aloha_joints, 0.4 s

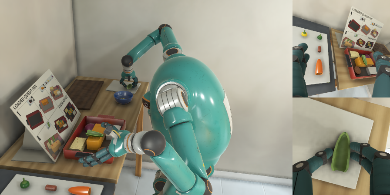R joints 96 103 -101 128 -115 79 36, 358 -491 29, 4 -47 -88, -96 -27 10, 34, tips 0 -26 145, 12 25 147, -12 25 147. L joints -10 38 84 129 -69 86 -87, 271 476 254, 86 -35 -37, -19 -89 41, 126, tips 0 75 145, 12 -74 147, -12 -74 147. Torso joints 432. Base. Camera 2 1232 824, 12 -89 -45, -99 -16 3
[-0.166, 0.664, 1.474, 2.257, -1.212, 1.504, -1.526, 1.00, 0.000, 0.075, 0.145, 0.012, -0.074, 0.147, -0.012, -0.074, 0.147, 1.676, 1.799, -1.771, 2.227, -2.014, 1.385, 0.620, 0.27, 0.000, -0.026, 0.145, 0.012, 0.025, 0.147, -0.012, 0.025, 0.147, 0.432, 0.000, 0.000, 0.000]

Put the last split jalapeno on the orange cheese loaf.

[-0.166, 0.664, 1.474, 2.257, -1.212, 1.504, -1.526, 1.00, 0.000, 0.075, 0.145, 0.012, -0.074, 0.147, -0.012, -0.074, 0.147, 1.676, 1.799, -1.771, 2.227, -2.014, 1.385, 0.620, 0.10, 0.000, -0.020, 0.144, 0.012, 0.020, 0.146, -0.012, 0.020, 0.146, 0.432, 0.000, 0.000, 0.000]
